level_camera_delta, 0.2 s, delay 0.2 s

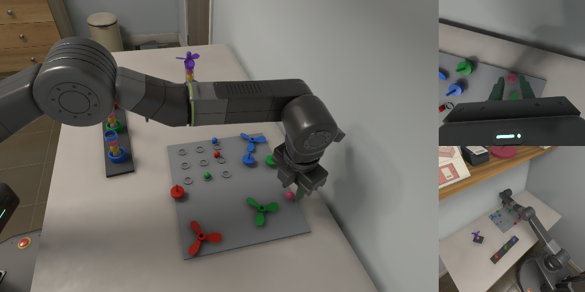R 199 526 370, 14 99 10, 56 1 -83, 33. Base. Camera 573, 3 72 69, 100 -5 0

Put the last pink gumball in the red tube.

R500512501 B500500500
